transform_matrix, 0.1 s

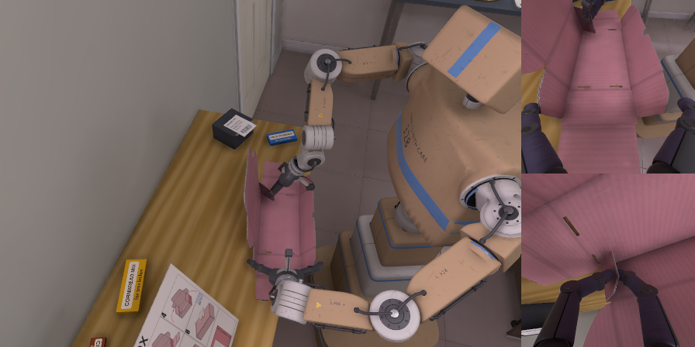R 461 -104 48, 47 -10 -88, 47 87 16, 0, tips 0 2 140, 0 12 147. L 441 152 47, -8 -77 -64, -100 9 1, 126, tips 0 100 127, 0 -102 129. Base. Camera 546 668 1067, -4 -64 -77, -100 5 1
right matrix: -0.747 0.470 0.470 0.461 0.486 0.869 -0.095 -0.104 -0.453 0.157 -0.878 0.048; gripper: 0.000; thumb: 0.000 0.002 0.140; index: 0.000 0.012 0.147
left matrix: -0.053 -0.996 -0.076 0.441 -0.637 0.092 -0.765 0.152 0.769 0.008 -0.639 0.047; gripper: 0.126; thumb: 0.000 0.100 0.127; index: 0.000 -0.102 0.129
base: 0.000 0.000 0.000

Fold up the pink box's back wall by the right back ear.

right matrix: -0.757 0.477 0.446 0.460 0.488 0.867 -0.098 -0.106 -0.434 0.143 -0.889 0.039; thumb: 0.000 0.021 0.127; index: 0.000 -0.034 0.112
left matrix: -0.053 -0.996 -0.074 0.440 -0.637 0.091 -0.765 0.145 0.769 0.007 -0.639 0.044; thumb: 0.000 0.101 0.126; index: 0.000 -0.102 0.128
